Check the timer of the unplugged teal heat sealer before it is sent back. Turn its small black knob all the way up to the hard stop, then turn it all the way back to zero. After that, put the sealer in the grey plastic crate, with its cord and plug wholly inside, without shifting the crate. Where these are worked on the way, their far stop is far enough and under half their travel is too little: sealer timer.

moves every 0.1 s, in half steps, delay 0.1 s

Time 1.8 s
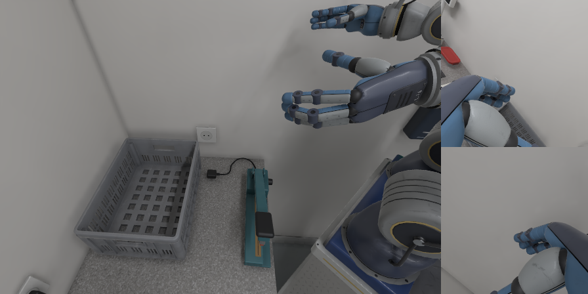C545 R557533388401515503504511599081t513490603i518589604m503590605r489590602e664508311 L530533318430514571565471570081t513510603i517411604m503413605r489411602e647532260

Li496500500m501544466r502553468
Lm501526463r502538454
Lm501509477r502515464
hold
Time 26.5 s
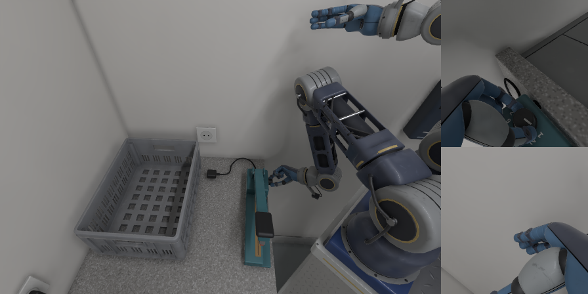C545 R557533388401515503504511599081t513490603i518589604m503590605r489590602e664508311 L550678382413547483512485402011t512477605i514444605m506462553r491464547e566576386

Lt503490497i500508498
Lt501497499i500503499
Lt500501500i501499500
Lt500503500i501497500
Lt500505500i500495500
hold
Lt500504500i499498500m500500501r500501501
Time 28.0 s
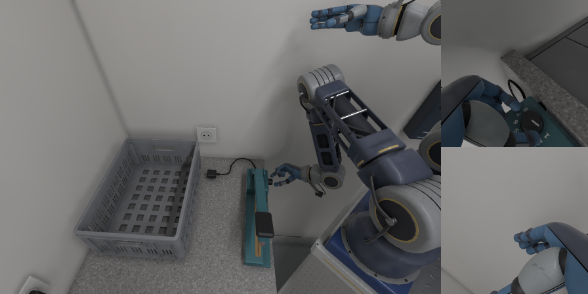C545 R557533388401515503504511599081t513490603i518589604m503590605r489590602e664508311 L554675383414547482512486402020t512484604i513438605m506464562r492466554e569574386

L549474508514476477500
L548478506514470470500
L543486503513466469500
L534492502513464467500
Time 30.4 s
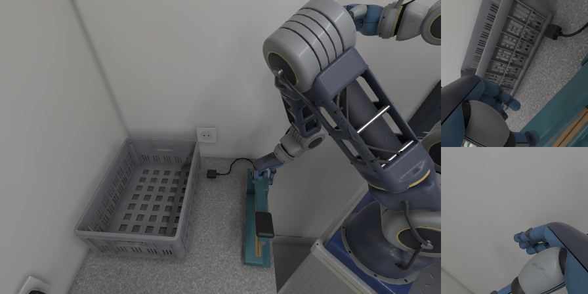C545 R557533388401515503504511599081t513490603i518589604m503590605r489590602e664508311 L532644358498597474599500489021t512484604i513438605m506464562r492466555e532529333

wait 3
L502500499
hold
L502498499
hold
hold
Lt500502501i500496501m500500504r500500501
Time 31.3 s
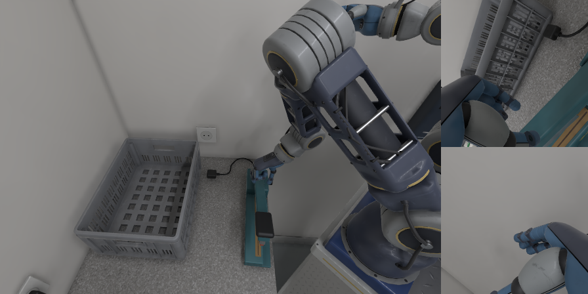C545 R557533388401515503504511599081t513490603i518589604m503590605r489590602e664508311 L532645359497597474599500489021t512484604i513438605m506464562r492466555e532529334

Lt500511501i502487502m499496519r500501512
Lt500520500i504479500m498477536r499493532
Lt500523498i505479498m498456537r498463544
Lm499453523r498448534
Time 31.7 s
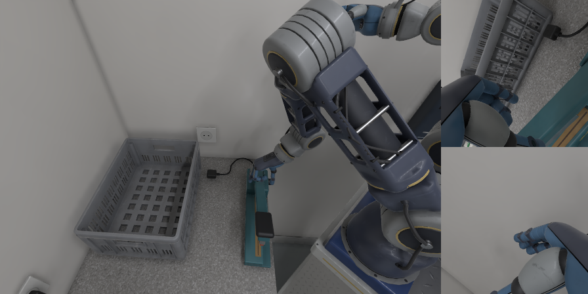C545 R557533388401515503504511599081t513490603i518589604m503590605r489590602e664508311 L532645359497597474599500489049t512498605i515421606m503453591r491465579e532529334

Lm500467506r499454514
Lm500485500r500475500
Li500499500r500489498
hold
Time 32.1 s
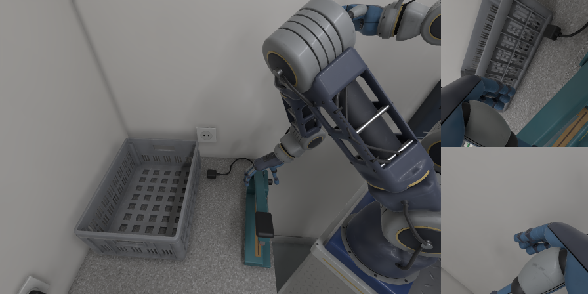C545 R557533388401515503504511599081t513490603i518589604m503590605r489590602e664508311 L532645359497597474599500489081t512510603i518412604m503411605r490413603e532529334

hold
hold
L501524491t500491501i500505501m500506500r500506500
L502550485t500485501i500512501m500512500r500512500
L500560481i500513501m500511500
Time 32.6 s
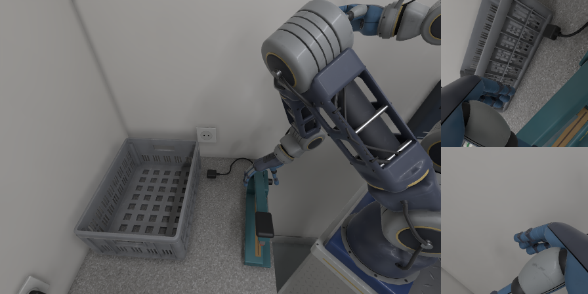C545 R557533388401515503504511599081t513490603i518589604m503590605r489590602e664508311 L532647358497597474599500489081t512508604i518412605m503412605r490411603e530531335

L500562481t500495500i500506500m500510500r500510500
L501552483t500498500i500504500m500505500r500504500
L500538487t500495500i500501500m500501500r500504500
L500520494t501485499i500506500m500501499
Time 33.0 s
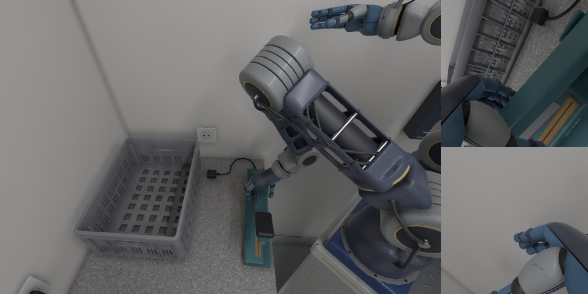C545 R557533388401515503504511599081t513490603i518589604m503590605r489590602e664508311 L532660354498597474599500489059t512496604i518424606m503425605r490424603e523544341

L501504497t500496500i500501500m500502500
Lt500504500m500501500
hold
Lt500496500i500504500m500505500r500504500
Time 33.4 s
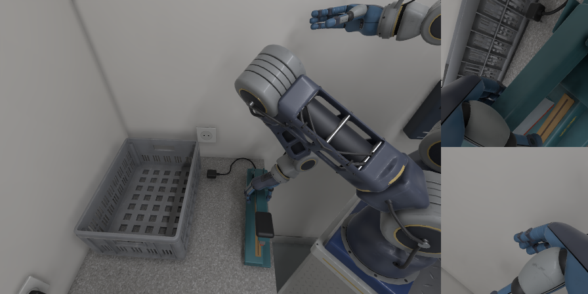C545 R557533388401515503504511599081t513490603i518589604m503590605r489590602e664508311 L532663354497597474599500489052t513491605i518427606m503426605r490426602e522547342

Lt500495500i500504500
Li500504500m500505500r500505500
Lt500496500i500504500m500505500r500505500
Li500504500m500505500r500505500
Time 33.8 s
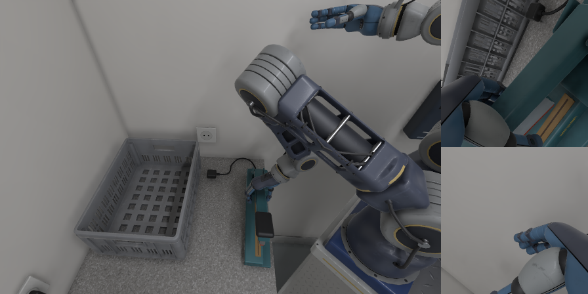C545 R557533388401515503504511599081t513490603i518589604m503590605r489590602e664508311 L532663354497597474599500489045t513488605i517430606m503431605r490430602e522547342

Lt500496500i500505500m500505500r500505500
Lt500496500i500505500m500505500r500505500
Lt500496500i500506500m500505500r500505500
Lt500496500i500506500m500505500r500506500
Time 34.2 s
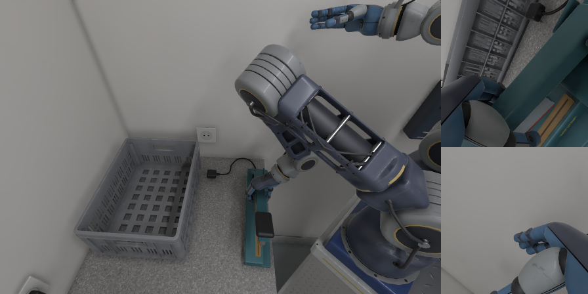C545 R557533388401515503504511599081t513490603i518589604m503590605r489590602e664508311 L532663354497597474599500489035t513484605i517436606m503437605r490436603e522547342

Lt500496500i500506500m500505500r500506500
Lt500496500i500506500m500505500r500506500
Lt500496500i500506500m500505500r500506500
Lt500495500i500506500m500505500r500506500
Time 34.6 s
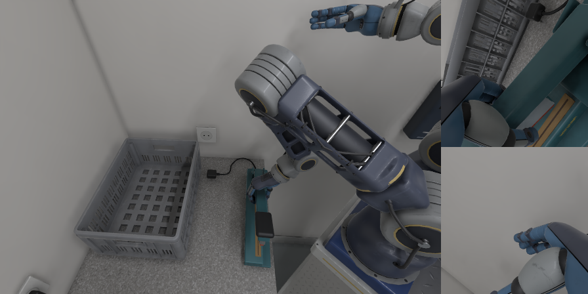C545 R557533388401515503504511599081t513490603i518589604m503590605r489590602e664508311 L532663354497597474599500489022t513479605i517444606m503444605r490444603e522547342

Lt500495500i500506500m500505500r500506500
Lt500495500i500503500m500505500r500506499
Lt500491497i500507497m500503498r500503499
Lt503469485i499520491m501509495r500506498
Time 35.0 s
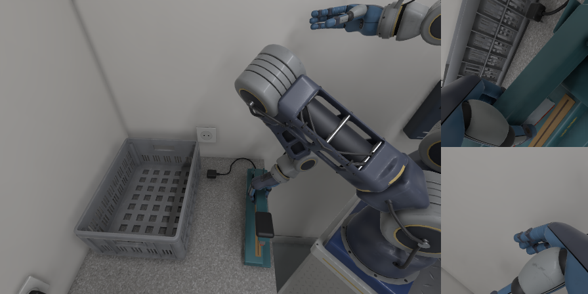C545 R556533388401515503504511599081t513490603i518589604m503590605r489590602e664508311 L531663354497597474599500489015t513476605i518448606m503448606r489449603e522547342

Lt507455469i499529484m501514492r501509496
Lt509453464i499532481m501517491r501511496
Lt508455465r501511495
hold
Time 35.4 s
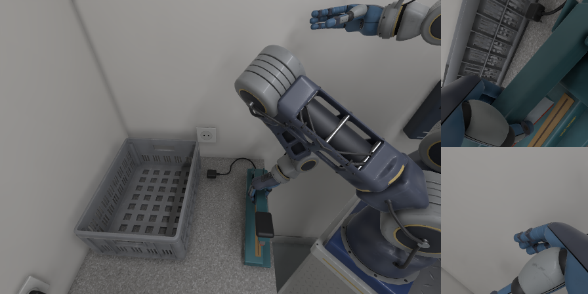C545 R557533388401515503504511599081t513490603i518589604m503590605r489590602e664509311 L532663354497597474599500488010t513471603i517449605m502449605r489449603e522547342

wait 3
L501494497
hold
hold
L497478503
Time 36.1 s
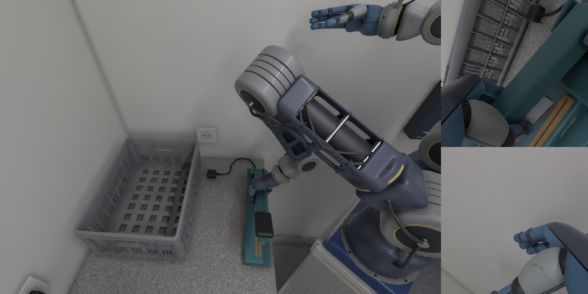C545 R557533388401515503504511599081t513490603i518589604m503590605r489590602e664509311 L532663354496597474599501487010t513471603i517449605m500449605r488449602e522548342

L492462507e508460472
L487446512t508455464m504515492r502509496
L482432516
L483406520
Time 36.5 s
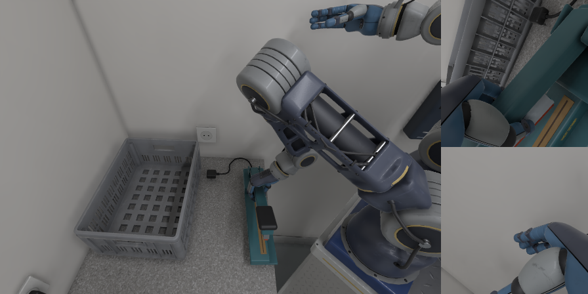C545 R556533388401515503504511599081t513490603i518589604m503590605r489590602e664508311 L530658355497596474599500489009t515471603i517449605m501450604r489451602e523542339

L482394516504502501500
L484390509507504502500
L487390504507506502500
L487384500508508504500
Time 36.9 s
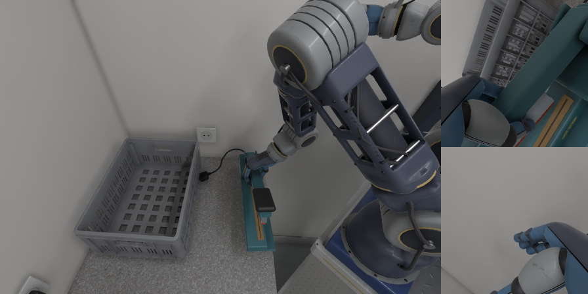C545 R556533388401515503504511599081t513490603i518589604m503590605r489590602e664508311 L526640358497597475599500487009t516471603i518449605m502450604r490451601e535523327

L489380497509508503500e602424424
L489380497509508503500e620434429
L488382495509510503500e653442446
L487380493509508503500e676456466
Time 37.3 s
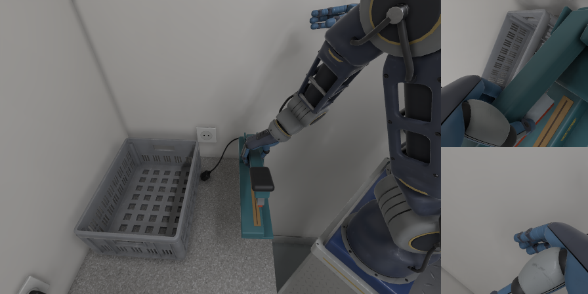C545 R556533388401515503504511599081t513490603i518589604m503590605r489590602e664508311 L523617357494598480598502482009t516471603i518449605m502450604r490451601e556506311

L487380492509506501500e683476488
L486384490507506502500e669496505
L484364490510508505500e656506495
L481362487509506508500e608510485
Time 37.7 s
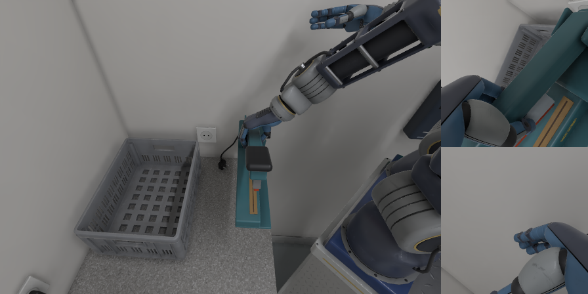C545 R556533388401515503504511599081t513490603i518589604m503590605r489590602e664508311 L520596355494598483597502477009t517472603i518449605m502451604r490452601e590499307

L483380485508502504500e558510478
L482384483505502503500e539506477
L483380480505502503500e529504478
L483380480506502505500e519504479
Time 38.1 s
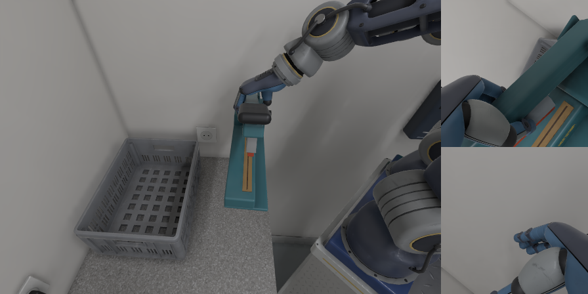C545 R557533388401515503504511599081t513490603i518589604m503590605r489590602e664508311 L516571352490599486597506475009t516472603i518449605m502451604r490452601e607500303

L483382480e511504482
L483382480503500503500
L483380480504500505500
L481380481
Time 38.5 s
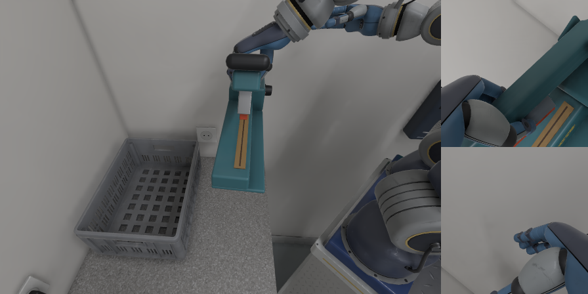C545 R557533388401515503504511599081t513490603i518589604m503590605r489590602e664508311 L512549347489598487596508474009t516472603i518449605m502451604r490452601e609501299

L478382482506500505500
L462390485506500505500
L444398488504500507500
L424420492504500507500
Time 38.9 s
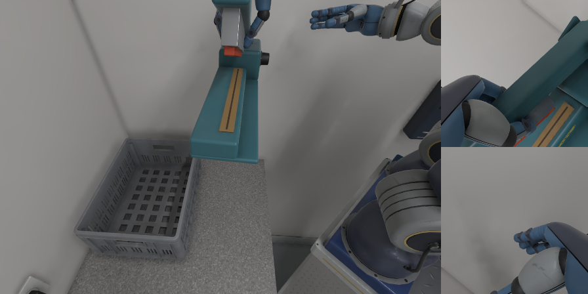C545 R557533388401515503504511599081t513490603i518589604m503590605r489590602e664508311 L505527343486598488596510474009t516472603i518449605m502451604r490452601e604500299

L411440497504500507500
L404460501504500507500
L401472504505500509500
L401480506505498509500
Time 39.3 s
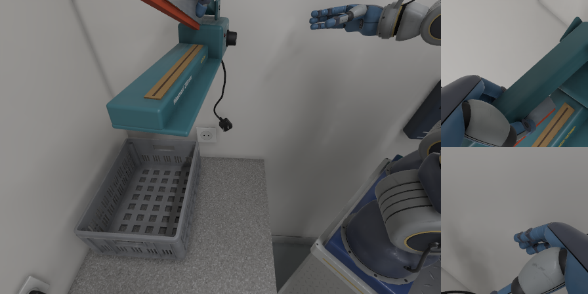C545 R556533388401515503504511599081t513490603i518589604m503590605r489590602e664508311 L486517343483598489596513474010t516472603i518449605m502451604r490452601e586499303

L402480508505498509500
L402480508503500510500
L401484506503500510500
L406496507502498508500
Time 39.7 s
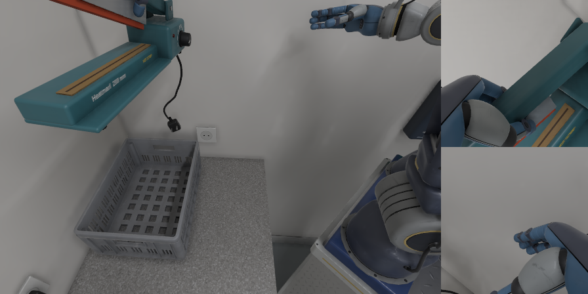C545 R556533388401515503504511599081t513490603i518589604m503590605r489590602e664508311 L462517345479597489595517474010t516472603i518449605m502451604r490452601e565503307

L412510507500496508500
L428532506496496508500
L445546507494496506500
L464552505492496507500
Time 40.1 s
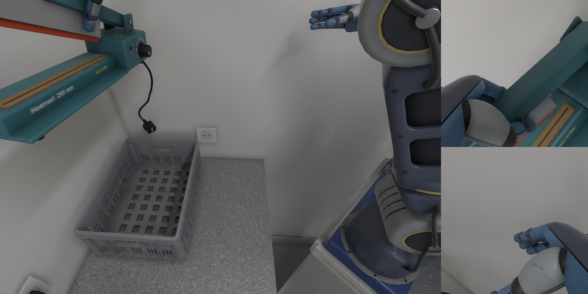C545 R556533388401515503504511599081t513490603i518589604m503590605r489590602e664508311 L441524346476596485595520476010t516472603i518449605m502451604r490452601e547511313

L476548503494496506500
L484538503495496504500
L488528502495496504500
L492516502497498503500
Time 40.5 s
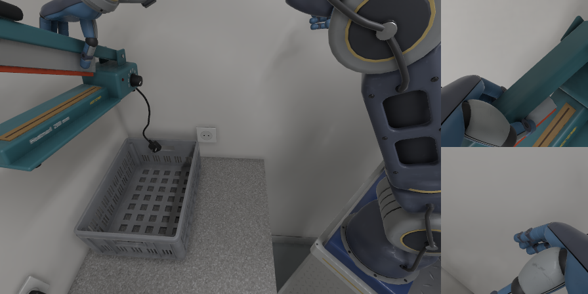C545 R556533388401515503504511599081t513490603i518589604m503590605r489590602e664508310 L434539347475594478595520478010t516472603i518449605m502451604r490452601e543514316

L496508501499498503500
L500496500
L504486501501500504500
hold
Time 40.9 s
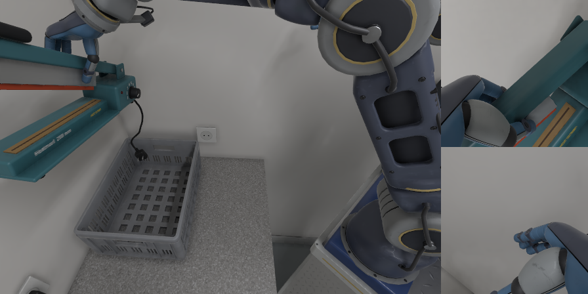C545 R556533388401515503504511599081t513490603i518589604m503590605r489590602e664508310 L431546347476594474596519479010t516472603i518449605m502451604r490452601e542515318

hold
hold
hold
L506480500503500503500
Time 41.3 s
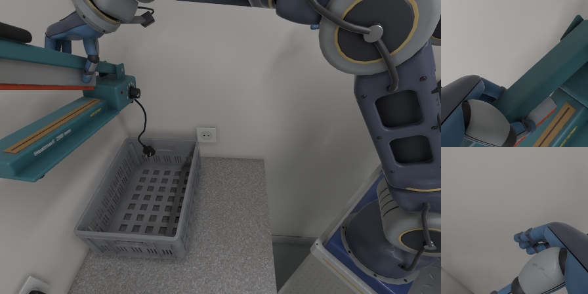C545 R556533388401515503504511599081t513490603i518589604m503590605r489590602e664508310 L431545347475593474596520478010t516472603i518449605m502451604r490452601e542515318

hold
hold
L506482500
hold
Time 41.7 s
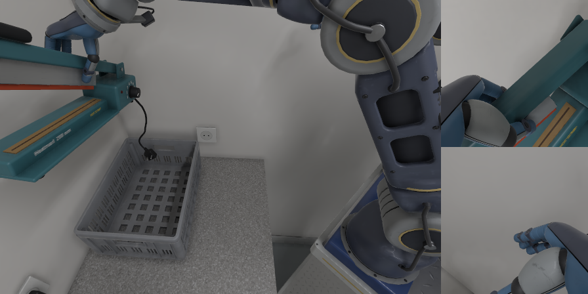C545 R556533388401515503504511599081t513490603i518589604m503590605r489590602e664508311 L431545347475593475596520479010t516472603i518449605m502451604r490452601e542514318

hold
hold
hold
hold
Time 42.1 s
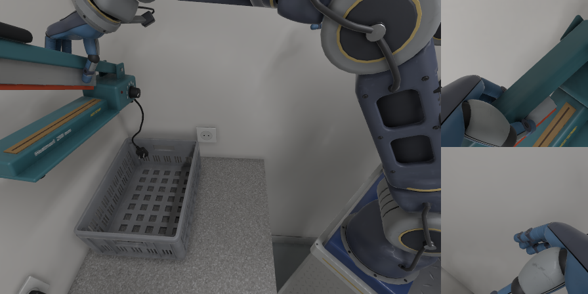C545 R556533388401515503504511599081t513490603i518589604m503590605r489590602e664508311 L432545347475593475596520479010t516472603i518449605m502451604r490452601e542514318

hold
hold
hold
hold
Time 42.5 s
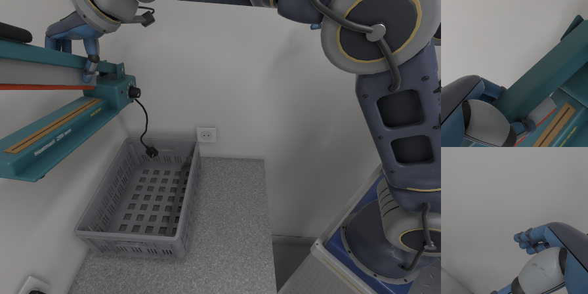C545 R556533388401515503504511599081t513490603i518589604m503590605r489590602e664508311 L432545347475593475596520479010t516472603i518449605m502451604r490452601e542514318

hold
hold
hold
hold
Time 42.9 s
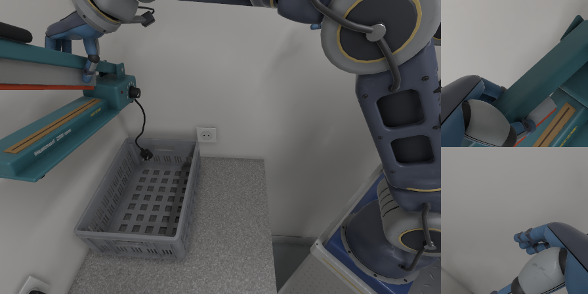C545 R556533388401515503504511599081t513490603i518589604m503590605r489590602e664508311 L432545347475593475596520478010t516472603i518449605m502451604r490452601e542514318

hold
hold
hold
hold
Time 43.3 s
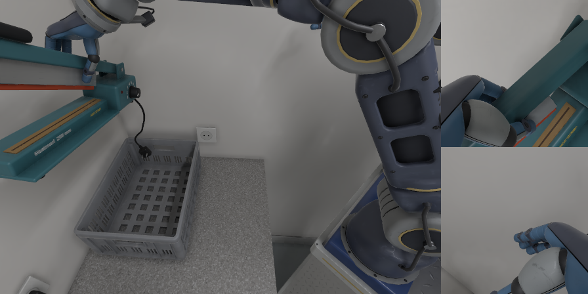C545 R556533388401515503504511599081t513490603i518589604m503590605r489590602e664508311 L432545347475593475596520479010t516472603i518449605m502451604r490452601e542514318

hold
hold
hold
hold
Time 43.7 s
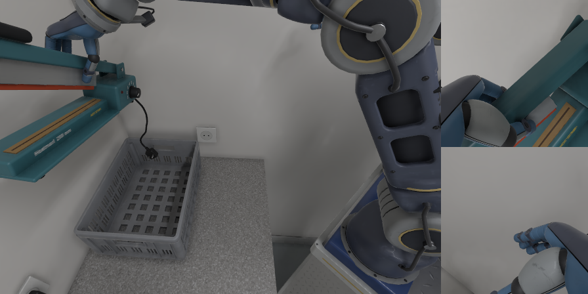C545 R556533388401515503504511599081t513490603i518589604m503590605r489590602e664508311 L432545347475593475596520478010t516472603i518449605m502451604r490452601e542514318

hold
hold
hold
hold
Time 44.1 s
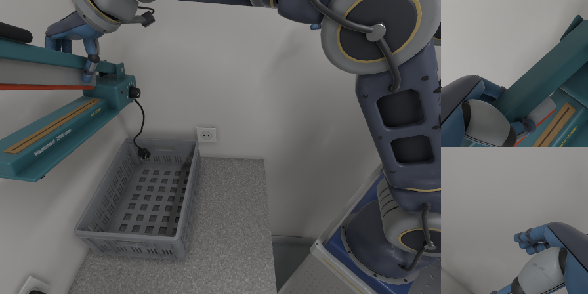C545 R556533388401515503504511599081t513490603i518589604m503590605r489590602e664508311 L432545347475593475596520479010t516472603i518449605m502451604r490452601e542514318

hold
hold
hold
hold
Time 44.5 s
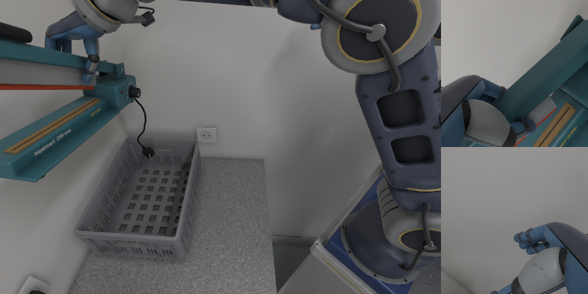C545 R556533388401515503504511599081t513490603i518589604m503590605r489590602e664508311 L432545347475593475596520479010t516472603i518449605m502451604r490452601e542514318

hold
hold
hold
hold
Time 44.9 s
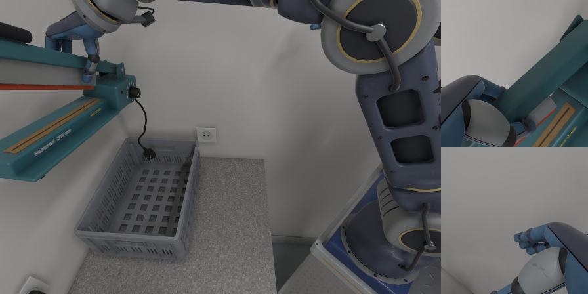C545 R556533388401515503504511599081t513490603i518589604m503590605r489590602e664508311 L432545347475593475596520478010t516472603i518449605m502451604r490452601e542514318

hold
hold
hold
hold
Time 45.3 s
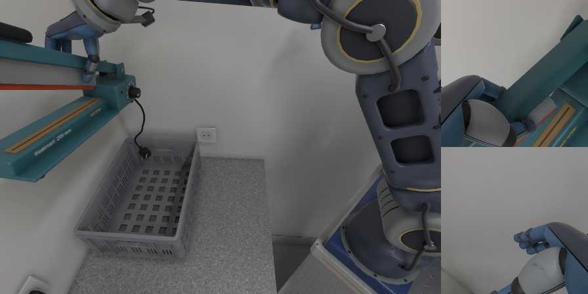C545 R556533388401515503504511599081t513490603i518589604m503590605r489590602e664508311 L432545347475593475596520479010t516472603i518449605m502451604r490452601e542514318

hold
hold
hold
hold
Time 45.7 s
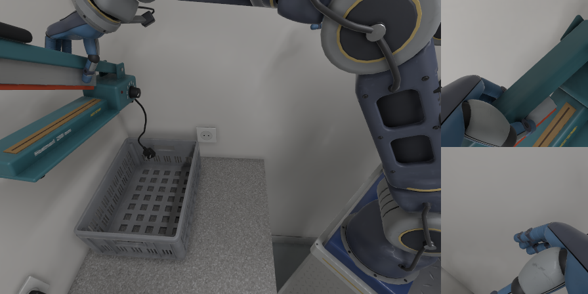C545 R556533388401515503504511599081t513490603i518589604m503590605r489590602e664508311 L432545347475593475596520479010t516472603i518449605m502451604r490452601e542514318

hold
hold
hold
hold
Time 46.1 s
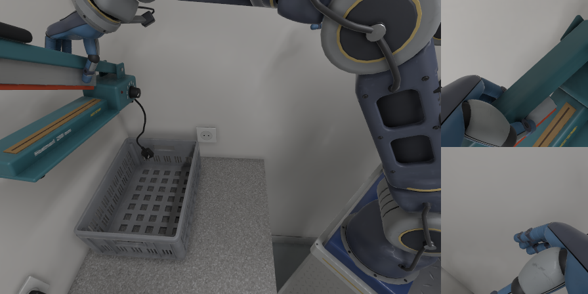C545 R556533388401515503504511599081t513490603i518589604m503590605r489590602e664508311 L432545347475593475596520479010t516472603i518449605m502451604r490452601e542514318

hold
hold
hold
hold
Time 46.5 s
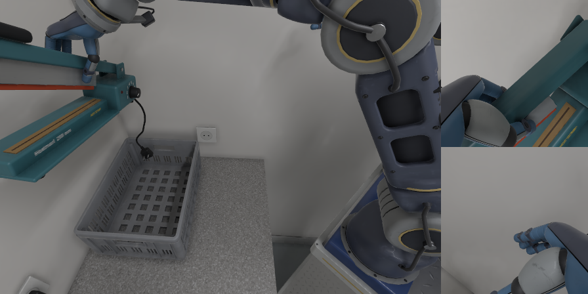C545 R556533388401515503504511599081t513490603i518589604m503590605r489590602e664508311 L432545347475593475596520479010t516472603i518449605m502451604r490452601e542514318

hold
hold
hold
L497494505504498505500
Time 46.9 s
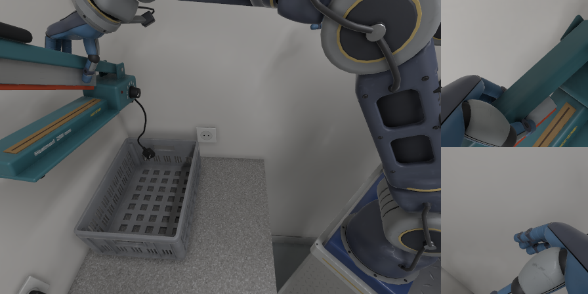C545 R556533388401515503504511599081t513490603i518589604m503590605r489590602e664508311 L432545347475593475596520479010t516472603i518449605m502451604r490452601e542514318

L490508509505496509500
L484520516507494510500
L480524515508492512500
L476534518506490513500
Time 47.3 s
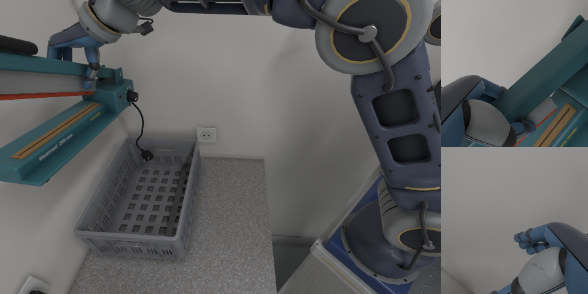C545 R556533388401515503504511599081t513490603i518589604m503590605r489590602e664508311 L429550349472593476595524482010t516473603i518450605m502451604r490452601e541516320

L476544516506490513500e479522526
L485554507503498510500
L500560492497508503500
L514560479491516497500
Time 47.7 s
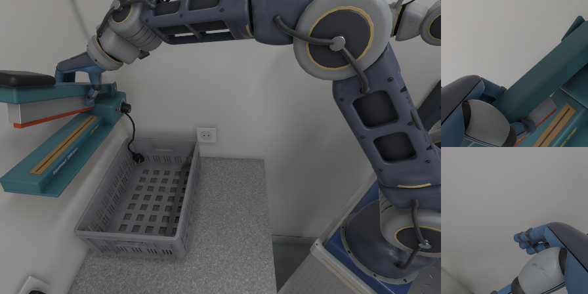C545 R556533388401515503504511599081t513490603i518589604m503590605r489590602e664509310 L423564352467591477594531487010t516473603i518450605m502451604r490452601e537520325

L525558471487520493500
L529554478487522492500
L532552494486522490500
L536546520486520488500
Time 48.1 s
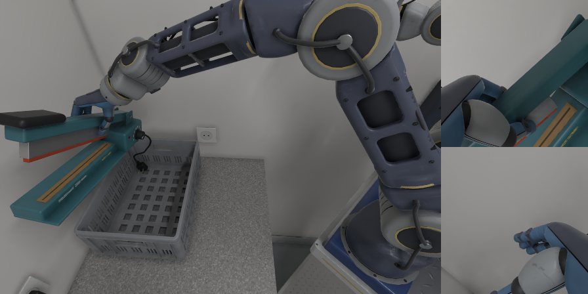C545 R556533388401515503504510599081t513490603i518589604m503590605r489590602e664509310 L426581347469591473593523471010t516473603i518450605m502451604r490452601e538519323

L538542540486518488500
L540536553486516490500
L537530551486516490500
L533522546487514492500
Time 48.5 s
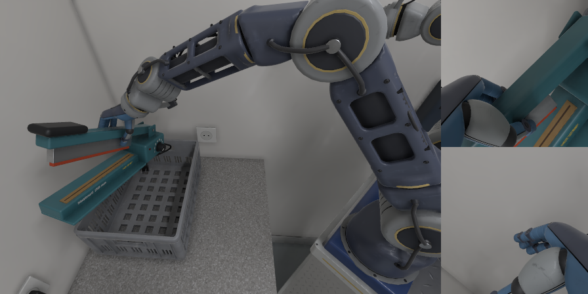C545 R556533388401515503504511599081t513490603i518589604m503590605r489590602e664509311 L433594354474590466589510456010t517473603i518450605m502451604r490452601e537521325

L528520537489510493500
L525514534491510492500
L520506525492508494500
L513496515
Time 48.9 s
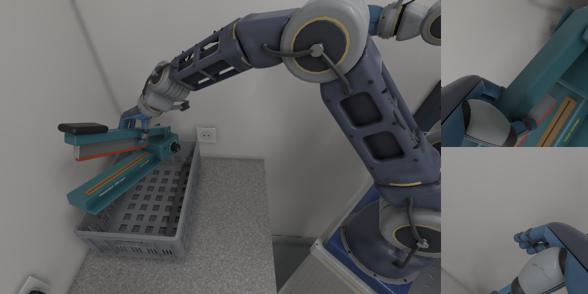C545 R556533388401515503504511599081t513490603i518589604m503590605r489590602e664509310 L439602362476589460585499448009t518472603i518449605m502451604r490452601e535523329

hold
hold
L504484501500500500500
hold
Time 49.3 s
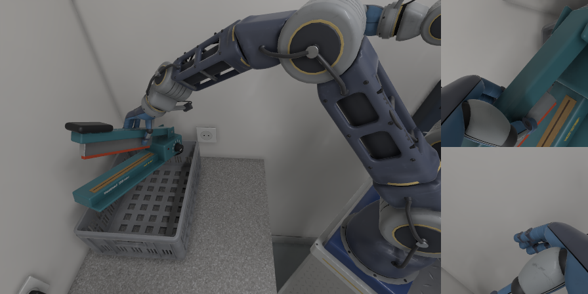C545 R556533388401515503504511599081t513490603i518589604m503590605r489590602e664509310 L440603364477588459584497446009t519472603i518449605m502451604r490452601e535524330

hold
L504484501500500500500
L503488503
L504502507498504501500
